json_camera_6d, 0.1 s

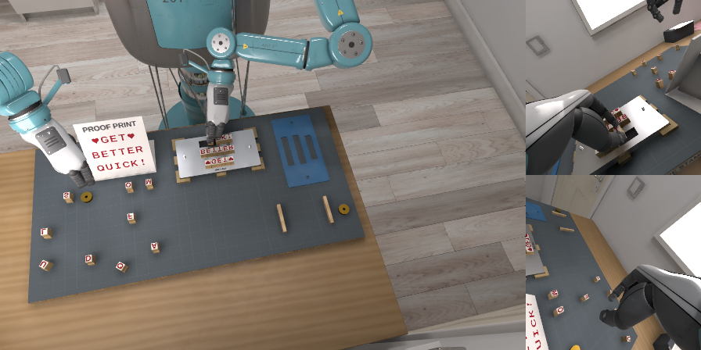R -353 -2 749, -5 43 90, 61 73 -32, 10, tips 15 29 124, 15 65 125, 7 43 74. L -133 -99 941, -27 58 77, -22 -82 54, 3, tips 16 -34 124, 17 -59 125, 6 -45 63. Base. Camera 876, 5 -43 -90
{"right": {"position": [-0.353, -0.002, 0.749], "rotation": [0.791, -0.533, 0.301, 0.610, 0.727, -0.316], "gripper": 0.010, "thumb": [0.015, 0.029, 0.124], "index": [0.015, 0.065, 0.125], "middle": [0.007, 0.043, 0.074]}, "left": {"position": [-0.133, -0.099, 0.941], "rotation": [-0.939, 0.025, -0.344, -0.218, -0.815, 0.536], "gripper": 0.003, "thumb": [0.016, -0.034, 0.124], "index": [0.017, -0.059, 0.125], "middle": [0.006, -0.045, 0.063]}, "base": [0.000, 0.000, 0.000]}

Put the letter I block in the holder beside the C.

{"right": {"position": [-0.352, -0.002, 0.749], "rotation": [0.791, -0.533, 0.301, 0.610, 0.727, -0.316], "gripper": 0.011, "thumb": [0.015, 0.028, 0.124], "index": [0.015, 0.065, 0.125], "middle": [0.006, 0.043, 0.074]}, "left": {"position": [-0.133, -0.099, 0.941], "rotation": [-0.938, 0.044, -0.343, -0.234, -0.812, 0.535], "gripper": 0.000, "thumb": [0.018, -0.046, 0.120], "index": [0.018, -0.047, 0.121], "middle": [0.006, -0.045, 0.063]}, "base": [0.000, 0.000, 0.000]}
